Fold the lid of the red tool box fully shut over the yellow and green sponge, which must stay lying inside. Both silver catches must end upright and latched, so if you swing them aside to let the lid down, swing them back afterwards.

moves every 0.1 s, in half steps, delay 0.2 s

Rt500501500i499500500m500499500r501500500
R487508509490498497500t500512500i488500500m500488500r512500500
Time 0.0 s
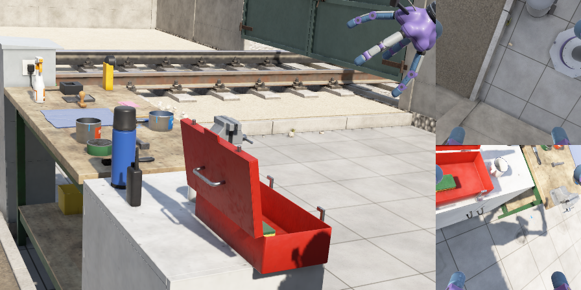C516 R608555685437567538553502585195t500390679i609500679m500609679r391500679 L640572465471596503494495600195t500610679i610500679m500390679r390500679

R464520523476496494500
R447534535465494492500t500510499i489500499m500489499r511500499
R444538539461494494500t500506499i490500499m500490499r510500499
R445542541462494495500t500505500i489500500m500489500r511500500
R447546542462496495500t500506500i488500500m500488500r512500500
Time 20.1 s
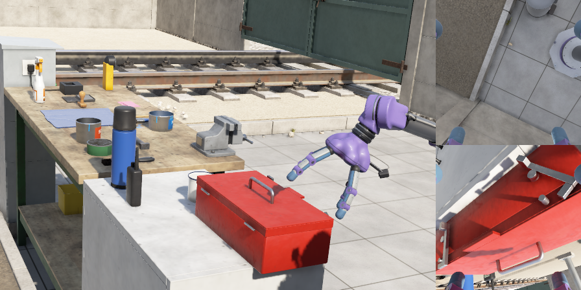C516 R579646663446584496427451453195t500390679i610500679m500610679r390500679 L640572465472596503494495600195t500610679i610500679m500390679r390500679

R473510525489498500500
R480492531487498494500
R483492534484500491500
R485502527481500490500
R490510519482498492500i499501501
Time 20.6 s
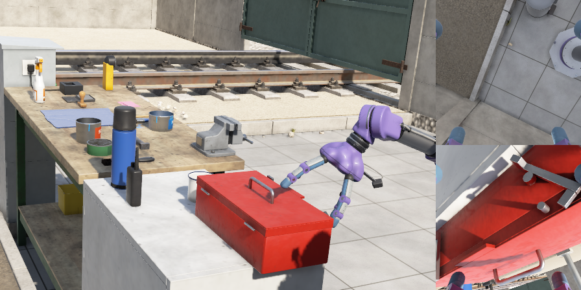C516 R573650666446584489427447457195t500390679i610499678m500610679r390500679 L640572465471596503494495600195t500610679i610500679m500390679r390500679

R495512508487498494500
Ri498501501
R498502501497502499500
R500500500t500502500m500499500r502500500
Rt500505500m500495500r505500500
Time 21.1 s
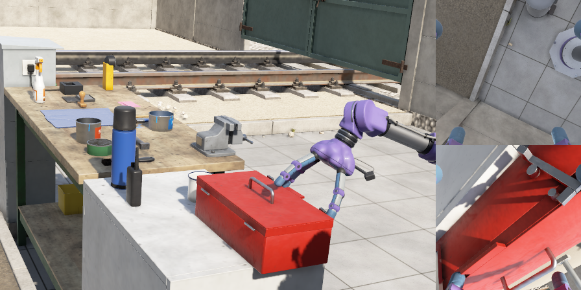C516 R571652669451585479424447462195t500390679i611500678m500610679r390500679 L640572465471596503494495600195t500610679i610500679m500390679r390500679

R500502500t500505500
Rt500504500i499500501m500495500r504500500
Rt500503500m500495500r504500500
Rr504500500
Rt500502500i498500500r499500500
Rt500502500
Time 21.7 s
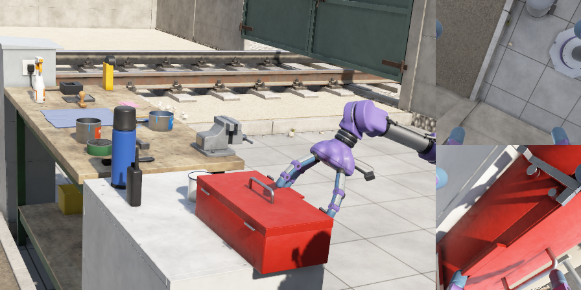C516 R571652669451585479424447463183t500398679i611499679m500600679r396500679 L640572465472596503494495600195t500610679i610500679m500390679r390500679

Rt500501500r501500500
Rt500503502i488501504m500490502r512500503
Rt500512503i475501506m500477503r525500504
Rt500522504i461501508m500464503r538500504
Rt500521502i461501506m500468501r540500503
Rt500514500i465501504m500479499r539500502
R499500496t500481496i499501497m500532497r500500499
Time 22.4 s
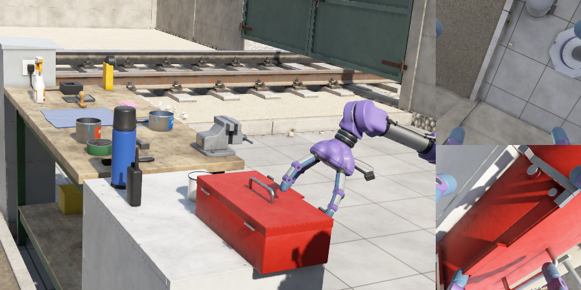C516 R571652669452585479424447462138t500415683i601499682m500573682r400500680 L640572465472596503494495600195t500610679i610500679m500390679r390500679

Rt500477496m500538497r499500499
Ri499502497r500500499
Ri498502498
Ri498503499r503501500
Rr504501501
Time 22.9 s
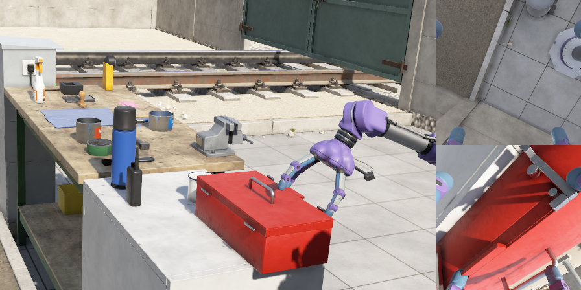C516 R571652669451585479424447462177t500401679i601499678m500598680r397500678 L640572465472596503494495600195t500610679i610500679m500390679r390500679

Ri497503501
Rr505501501
hold
Ri496503501r506500501
Ri496503502
Rr506500502
Rr507501502
Ri495503502
hold
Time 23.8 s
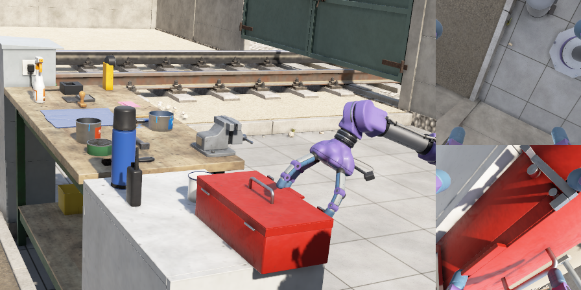C516 R571652669452585479424447462180t500400679i601500678m500599679r398500678 L640572465472596503494495600195t500610679i610500679m500390679r390500679

Rr508501502
hold
Ri494503502
Rt500493500i502503502m500508500r500501503
R502494499t500490500i506503502m500510500r496501503
R507486502t500492500i507503501r495501502
R520466507i506503500r495500500
R531446514504502499500i503501499r497499498
R541430516511506496500i501498499r498499498
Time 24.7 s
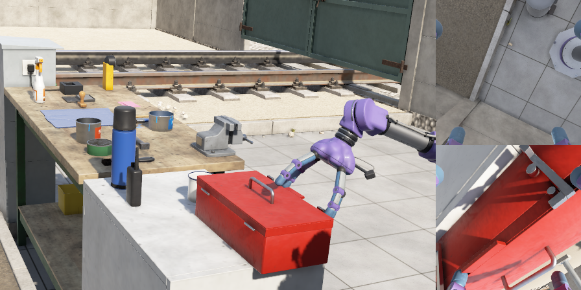C516 R572650669451585479424447462195t500390679i608502680m500609679r393501681 L640572465472596503494495600195t500610679i610500679m500390679r390500679

R541426516519510493500
R539426517522514491500
R536430516522516491500r499500500
R534438515522514491500
R531446514520512490500
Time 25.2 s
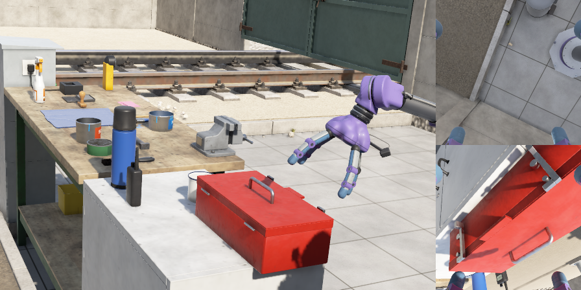C516 R581634673454588492419454462195t500390679i610501679m500610679r391500679 L640572465472596503494495600195t500610679i610500679m500390679r390500679

R527450513520512490500
R519464510515508494500
hold
hold
hold
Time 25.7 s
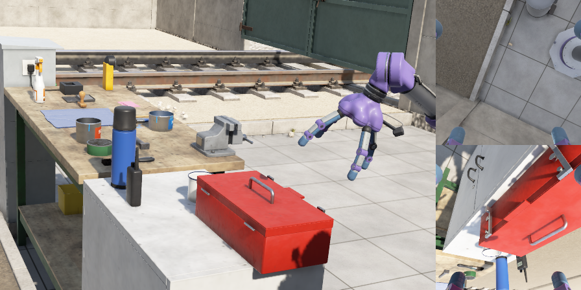C516 R589619677459591513413466464195t500390679i610500679m500610679r390500679 L639572465472596503494495600195t500610679i610500679m500390679r390500679

hold
hold
hold
hold
hold
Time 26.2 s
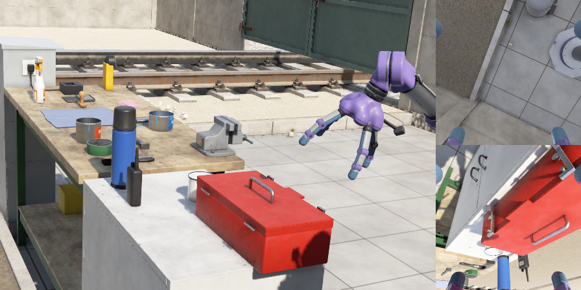C516 R589620678460591513413467464195t500390679i610500679m500610679r390500679 L640572465472596503494495600195t500610679i610500679m500390679r390500679

hold
hold
hold
hold
hold
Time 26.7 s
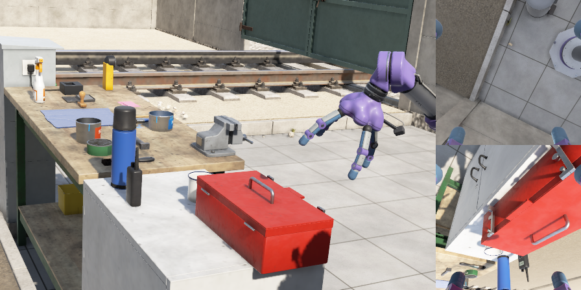C516 R589620678460591513413467464195t500390679i610500679m500610679r390500679 L640572465472596503494495600195t500610679i610500679m500390679r390500679

done
